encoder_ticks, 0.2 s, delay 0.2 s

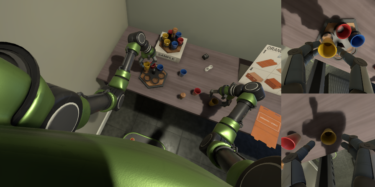R joints 23 14 83 39 -97 92, 541 -342 903, -1 -2 -100, -34 -94 2, 67, tips 0 -43 145, 12 42 147, -12 41 147. L joints 0 21 81 36 -87 115, 619 164 950, -1 2 -100, 38 -93 -2, 37, tips 0 27 145, 12 -27 147, -12 -28 147. Torso joints 735. Base. Camera 90 20 1717, 37 13 -92, 34 -94 0
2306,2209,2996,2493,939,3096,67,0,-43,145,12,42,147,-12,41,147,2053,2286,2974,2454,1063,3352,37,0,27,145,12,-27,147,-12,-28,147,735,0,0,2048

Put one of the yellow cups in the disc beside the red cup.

2306,2208,2996,2492,939,3096,68,0,-43,145,12,42,147,-12,42,147,2057,2282,2944,2454,1089,3328,22,0,16,143,12,-20,145,-12,-18,145,735,0,0,2048
